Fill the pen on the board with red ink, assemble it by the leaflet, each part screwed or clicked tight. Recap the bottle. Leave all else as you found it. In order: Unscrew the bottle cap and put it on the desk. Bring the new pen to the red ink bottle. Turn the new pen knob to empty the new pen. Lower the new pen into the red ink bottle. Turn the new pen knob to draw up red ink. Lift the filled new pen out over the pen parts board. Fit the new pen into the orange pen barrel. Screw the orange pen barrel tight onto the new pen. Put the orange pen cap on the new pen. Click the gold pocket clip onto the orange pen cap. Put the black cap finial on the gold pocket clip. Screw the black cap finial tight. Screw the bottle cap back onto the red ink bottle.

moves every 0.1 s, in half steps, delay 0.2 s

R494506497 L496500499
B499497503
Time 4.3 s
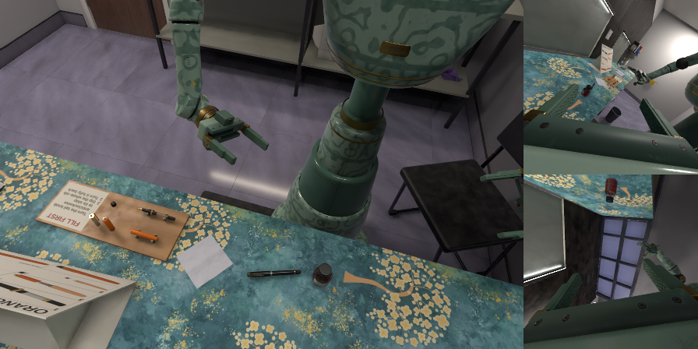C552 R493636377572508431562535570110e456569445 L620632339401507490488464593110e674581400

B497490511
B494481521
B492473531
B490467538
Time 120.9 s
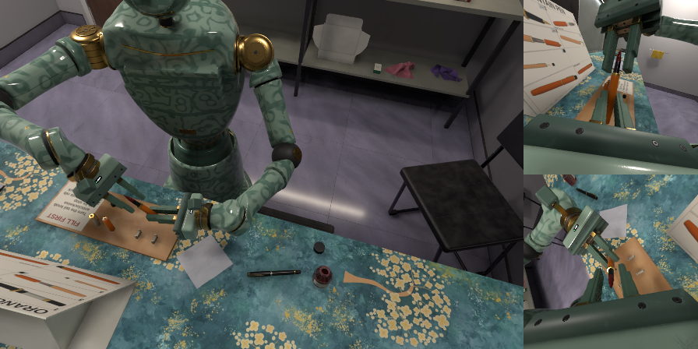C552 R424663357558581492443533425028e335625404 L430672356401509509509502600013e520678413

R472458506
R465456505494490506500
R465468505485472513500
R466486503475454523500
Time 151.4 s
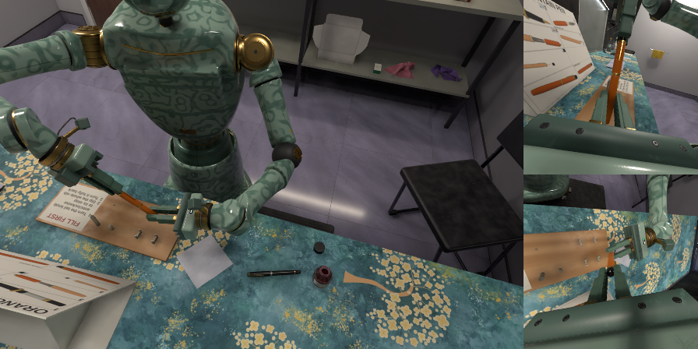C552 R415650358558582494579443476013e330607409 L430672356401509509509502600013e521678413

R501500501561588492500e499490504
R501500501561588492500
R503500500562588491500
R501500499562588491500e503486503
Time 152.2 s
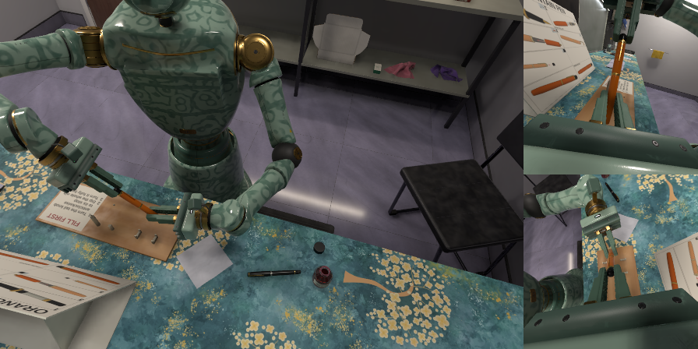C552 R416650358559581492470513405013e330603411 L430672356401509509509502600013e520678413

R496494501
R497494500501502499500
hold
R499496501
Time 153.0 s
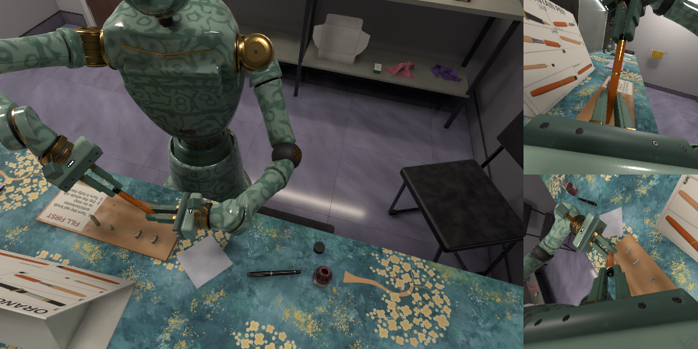C552 R415650358559580491438538431013e330601411 L429671356401508509509502600013e520678413

R499496501490486502509
R501498501470458505500
R501500501451428508500
R500500503441414509500
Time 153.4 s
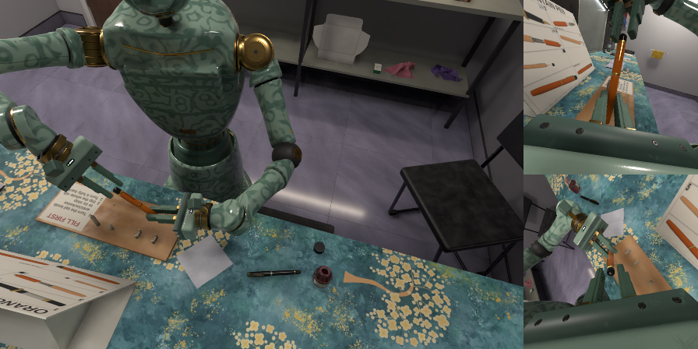C552 R415649358559580492445532423023e330601412 L429672356401509509509502600013e520678413

R500498503438412509500
R500500503438412509500
R501500501438412509500e503502497
R501500501438412509500
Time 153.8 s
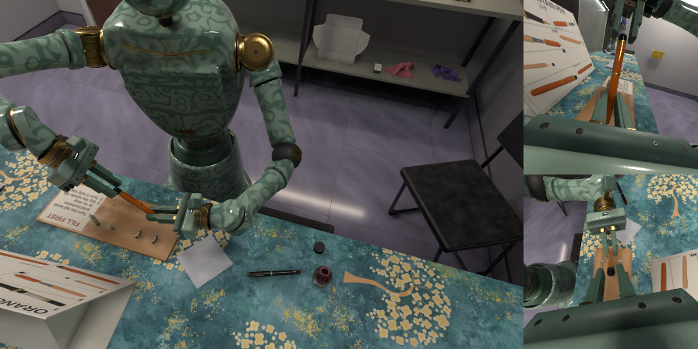C552 R415649358559581493504489401022e330604411 L429672356401509509509502600013e520678413

R500500503438412509500
R499500501438412509500
R499498501439412508500
R499500501438410509500
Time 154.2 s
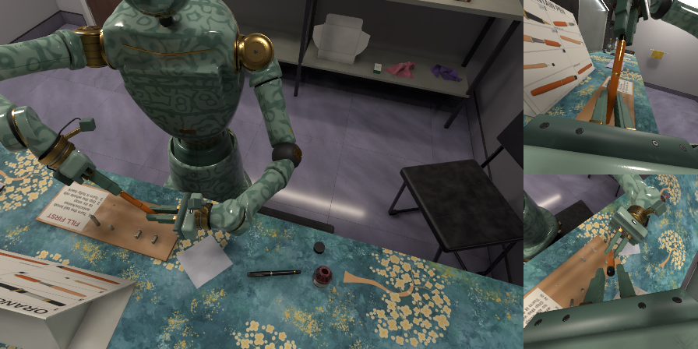C552 R415650358558581494563451440022e330606410 L429672356401509509509502600013e520678413

R499500501438412509500
R501500501438412509500
R501500501438410509500
R500498500438410509500
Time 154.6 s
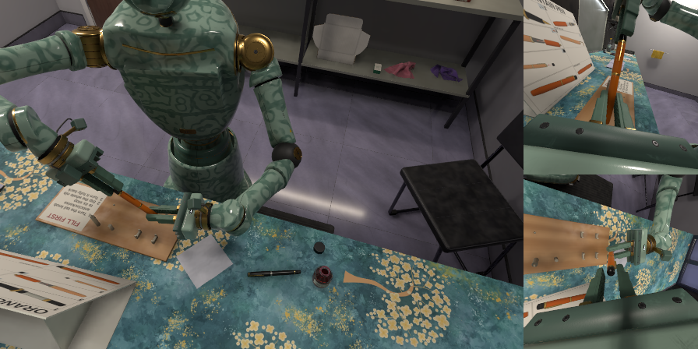C552 R415650358557582493582445518022e330608409 L429672356401509509509502600013e520678413

R500498500438412509500
R500500500439412508500e499498501
R500500503439412508500
R500498500438412509500
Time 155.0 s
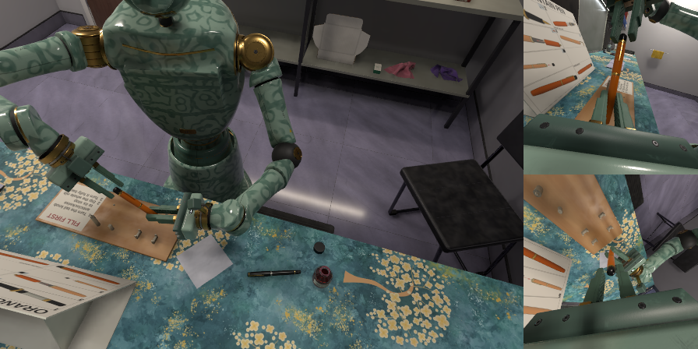C552 R415650358556582492547476585022e330609409 L429672356401509509509502600013e520678413

R500498500438410509500
R501498501438412509500
R500500500439412508500
R500498500441412509500
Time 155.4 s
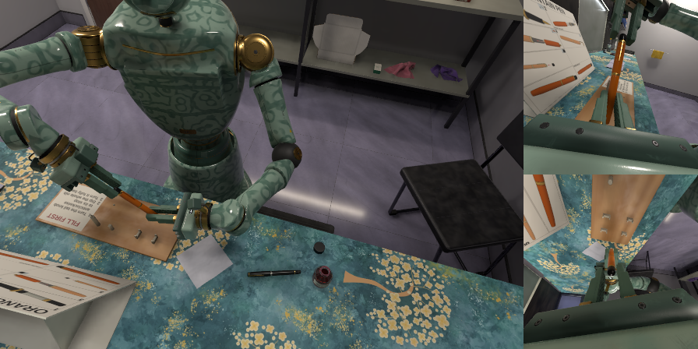C552 R415650358556582491482522596022e329610409 L429672356401509509509502600013e520678413

R500498500438412509500
R501500501438412509500
R501500501438410509500
R501498501439412508500
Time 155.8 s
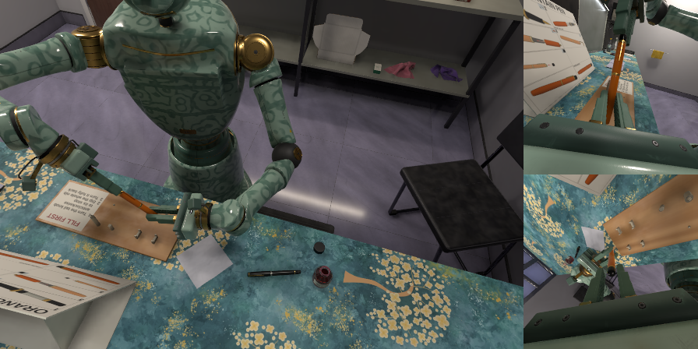C552 R415650358557582491430555545022e329612409 L430672356401509509509502600013e520678413

R501498501444418509487e499500501
R501498501466452506500
R501498501496494501500
R500500500527540495500
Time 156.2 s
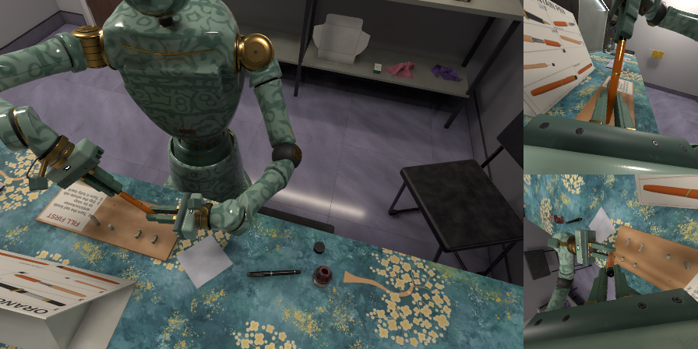C552 R415650358558581491420554473013e329613409 L429672356401509509509502600013e520678413

R499500501551574491495
R499500501559586491504
R499498501561588492500e501488501
R501498501562588491500
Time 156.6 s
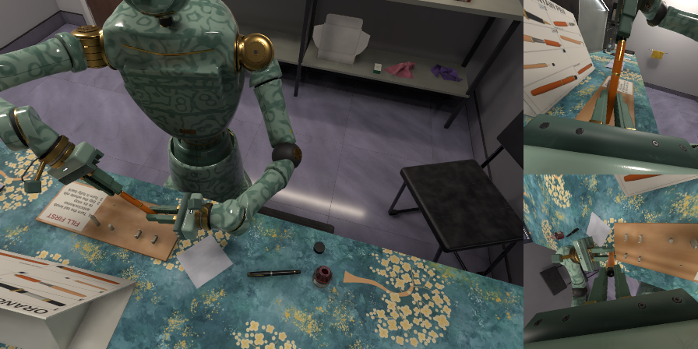C552 R415650358558581491420558517013e329613409 L429672356401508509509502600013e520678413

R501498501562590491500
R500500503559588491500
R500500503561588489500
R500500503562590491500
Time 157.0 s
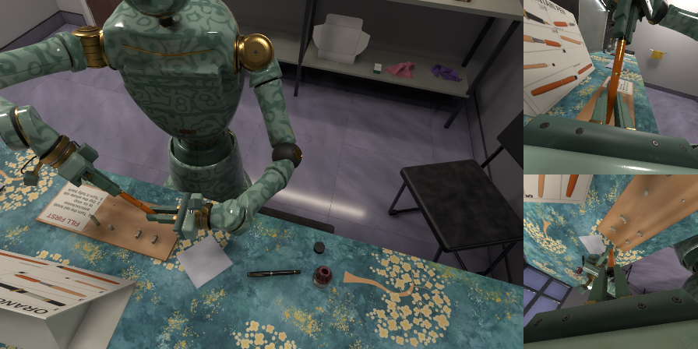C552 R415650358556582491459537584013e329611409 L430672356401508509509502600013e520678413

R501498501561588492500e501490501
R501498501561588492500
R501500501562590491500
R501500501559590491500
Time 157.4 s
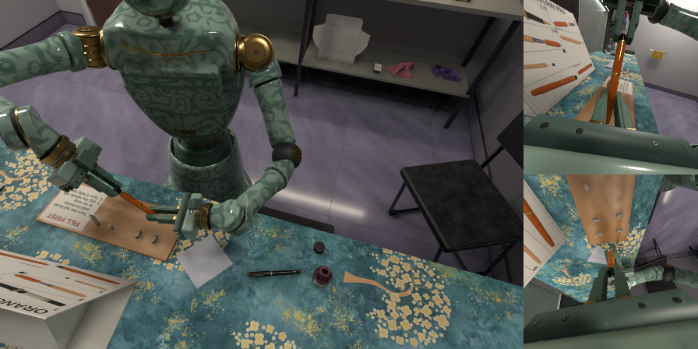C552 R415650358556583493524492597013e330610409 L430672356401508509509502600013e520678413

R501498501561590492500
R501498501561588492500e500492503
R501500501562590491500
R501500501559588491500
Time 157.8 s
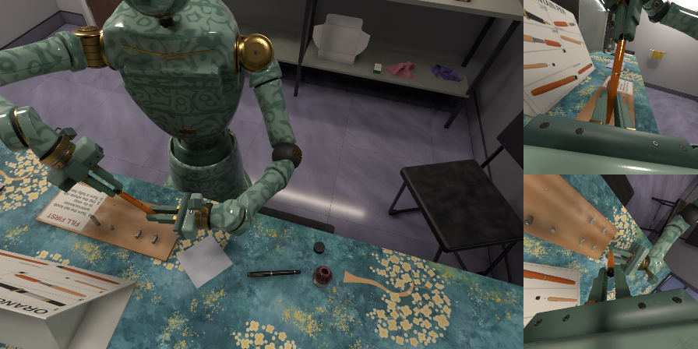C552 R415650358556583494575453547013e330609409 L430672356401508509509502600013e521678413

R501500501559588491500
R501498501561588492500e499490504
R501498501562590491500
R501498499561588489500
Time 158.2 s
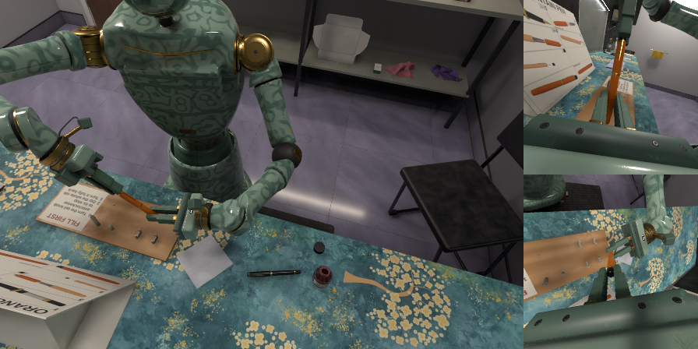C552 R416650358557582494576444467013e330608409 L430672356401509509509502600013e520678413

R501500499562590491500
R500498500561588492500e503484503
R501498501559588491500
R500498500561588489500
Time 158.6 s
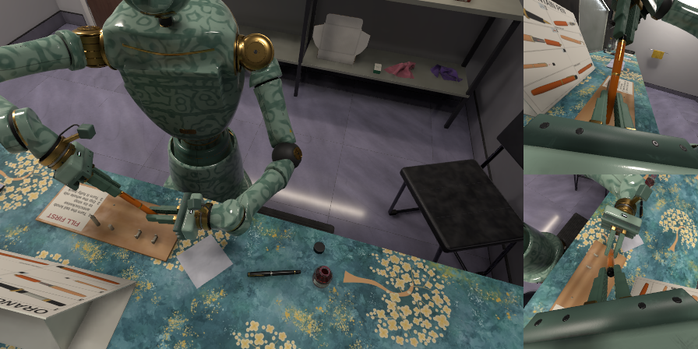C552 R416650358558581494528472408013e330606410 L430672356401509509509502600013e520678413

R500498500562590491500
R500498500561588492500
R500498500556582491500
R500500500534550494500
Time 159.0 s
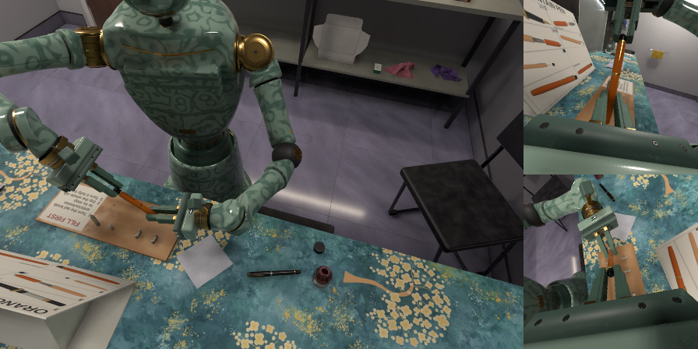C552 R416650358559581492462519409013e330603411 L429672356401509509509502600013e520678413

R500500500513516498500
hold
hold
R500498503497496500510
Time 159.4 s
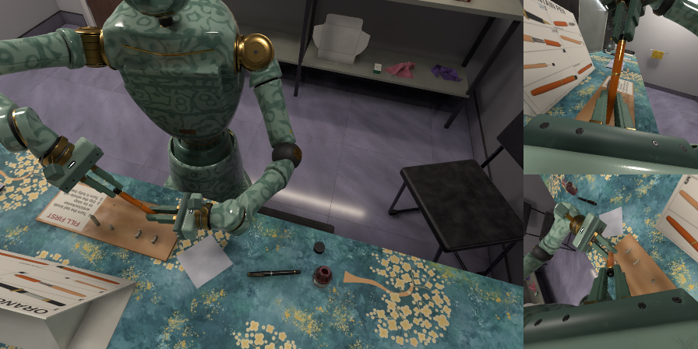C552 R416650358559581492438538431013e330602411 L429672356401509509509502600013e520678413

R501498501490488502509
R501498501469458503500
R500498503449426506500
R500498503439414508500
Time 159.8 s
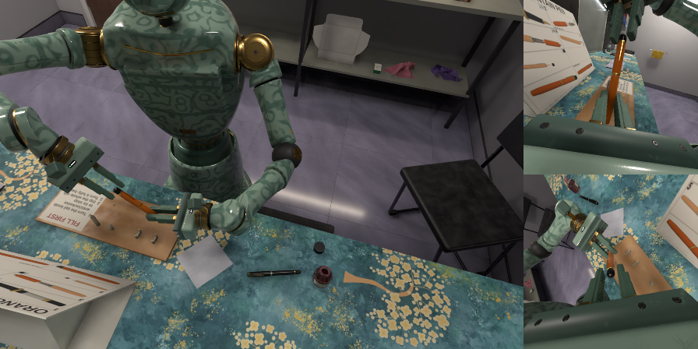C552 R416650358559581492444533424022e330602411 L429672356401509509509502600013e520678413

R501500501439412508500
R500500503439412508500e501508496
R500500503438412509500
R500498503438412509500
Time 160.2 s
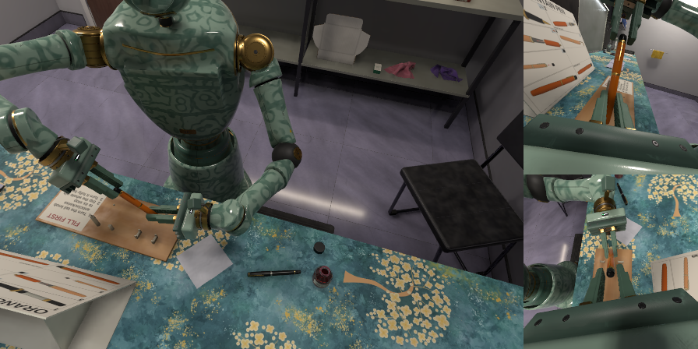C552 R416650358559580494504489401022e330605410 L429672356401509509509502600013e520678413

R500498503438410509500
R499500501439412508500
R500500503439412508500
R500500503439410508500
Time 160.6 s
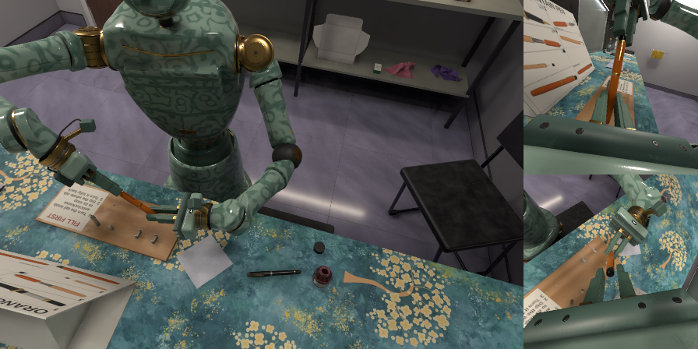C552 R416650358558581495563451440022e330607409 L429672356401509509509502600013e521678412

R500498503439410508500e504498499
R500500500439412508500
R499500501438412506500
R499500501438412506500
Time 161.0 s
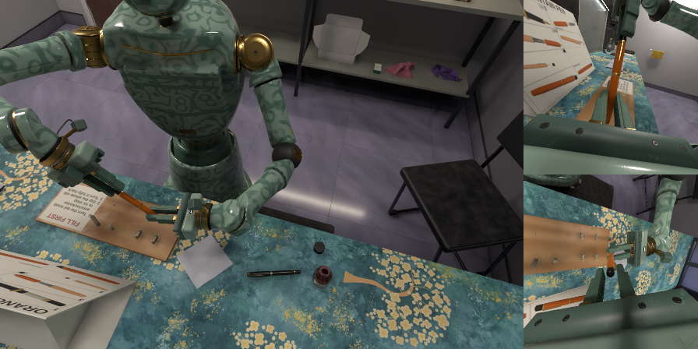C552 R416650358557582496582445518022e331608409 L430672356401508509509502600013e520678413

R499498499438412509500
R500498500438412509500
R501498501439410508500
R500500500439410508500
